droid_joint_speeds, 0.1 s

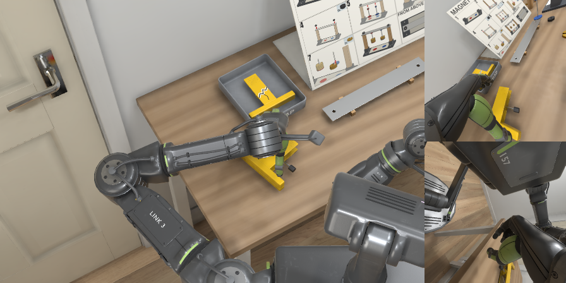R joints 97 47 -91 127 126 -51 -81, 302 -20 856, 26 40 -88, -78 63 6, 12, tips 15 28 124, 16 67 125, 6 43 74, -10 40 66, -21 39 59. L joints 91 47 -77 129 64 -87 78, 430 113 869, 0 -10 -99, -100 8 -1, 96, tips 15 20 119, 21 -113 120, 4 -113 121, -12 -113 118, -28 -111 97. Torso joints 240. Base. Camera -382 176 2139, 55 6 -84, 2 -100 -6

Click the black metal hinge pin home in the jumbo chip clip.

[-0.01, 0.09, 0.00, 0.08, 0.00, 0.00, -0.01, 0.87, 0.000, 0.000, 0.000, 0.000, 0.000, 0.000, 0.000, 0.000, 0.000, 0.000, 0.000, 0.000, 0.000, 0.000, 0.000, 0.29, -0.58, -0.36, -0.10, -0.08, -0.91, 1.17, 0.00, 0.000, 0.000, 0.000, 0.000, 0.000, 0.000, 0.000, 0.000, 0.000, 0.000, 0.000, 0.000, 0.000, 0.000, 0.000, -0.005, 0.000, 0.000, 0.00]
